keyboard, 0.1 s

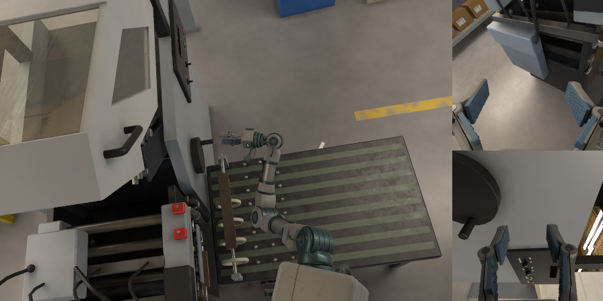R -216 1521 709, -99 7 16, -6 -100 8, 50. L -298 1486 -252, -73 42 54, 68 32 66, 96. Base. Camera 1919, -12 91 39, 99 13 0

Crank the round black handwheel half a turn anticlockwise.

R> a2 f25 w11 k5
